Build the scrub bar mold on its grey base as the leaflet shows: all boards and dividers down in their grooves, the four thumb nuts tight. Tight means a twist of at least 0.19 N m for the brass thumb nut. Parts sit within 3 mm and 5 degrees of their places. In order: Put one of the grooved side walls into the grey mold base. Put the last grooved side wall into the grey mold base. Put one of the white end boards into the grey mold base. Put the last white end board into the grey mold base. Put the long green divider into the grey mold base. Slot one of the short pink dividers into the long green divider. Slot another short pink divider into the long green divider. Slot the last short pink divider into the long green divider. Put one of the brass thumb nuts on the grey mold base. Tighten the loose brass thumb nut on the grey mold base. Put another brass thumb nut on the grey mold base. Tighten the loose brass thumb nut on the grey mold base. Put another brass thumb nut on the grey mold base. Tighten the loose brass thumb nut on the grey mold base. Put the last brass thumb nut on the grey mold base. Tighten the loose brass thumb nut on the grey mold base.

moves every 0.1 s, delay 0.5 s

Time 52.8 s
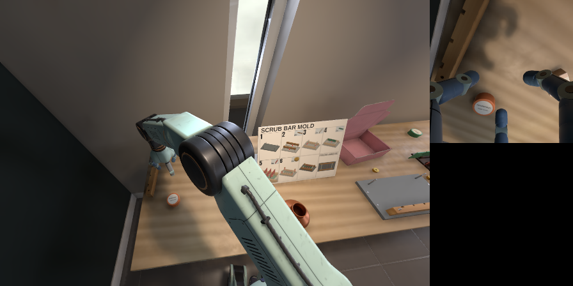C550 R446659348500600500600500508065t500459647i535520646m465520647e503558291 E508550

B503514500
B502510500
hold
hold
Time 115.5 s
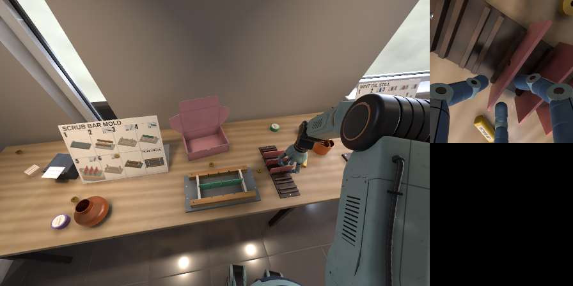C550 R593674358500600500484500599039t500472647i524514647m476514647e574548300 E508550

Rt500506500i495497500m505497500
Rt500506500i495497500m506497500
Rt500506500i495497500m506497500
Rt500506499i495497499m506497499
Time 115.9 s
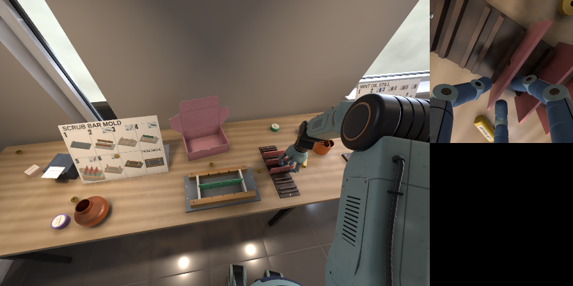C550 R593674358500600500484500599029t500478647i520511647m480511647e574548300 E508550

Rt500506499i494497499m506497499
Rt500501499i494497499m501499499
hold
Ri495496499
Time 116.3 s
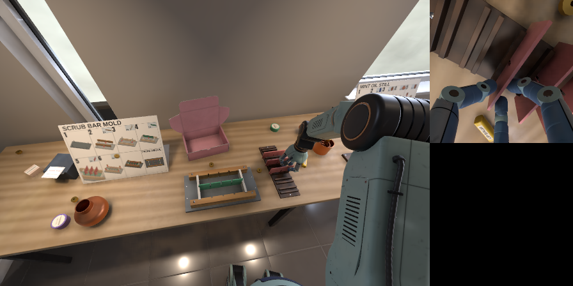C550 R593674358500600500484500599015t500486647i514508647m486508647e574548300 E508550

Rt500504498i497497498m504497498
Rt500508497i494495496m508495496
hold
Rm505496497
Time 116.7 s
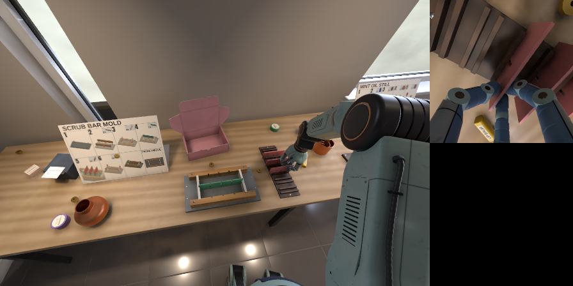C550 R593674358500600500484500599006t500489647i509506647m491506647e574548300 E508550

Ri495495496
hold
hold
hold
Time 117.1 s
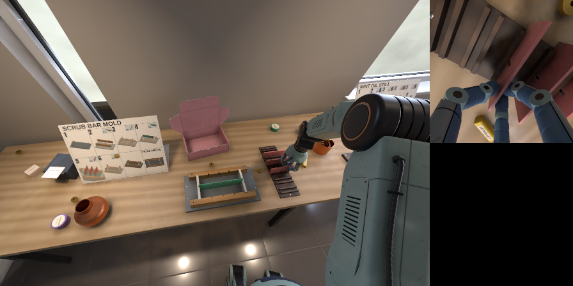C550 R593674358500600500484500599003t500489647i507505647m492505646e574548300 E508550

R500490500
R500478500m504495498
R499467499500507501500
R495461498500515501500i494495496m506496497
R481468493500519501500
R466480488500521501500
R458491485500521501500
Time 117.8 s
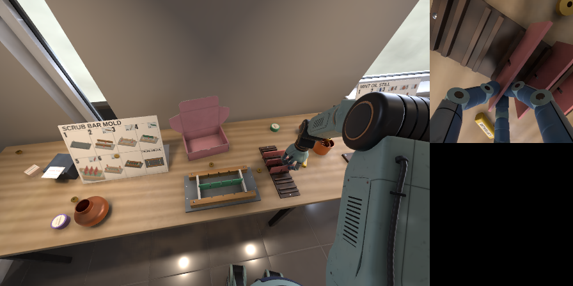C550 R593671358500600500484500599003t500489647i507505646m493505646e574547299 E508550

R454497484500519501500
R454500484500518501500
R455501484500519502500
R455501484500519502500
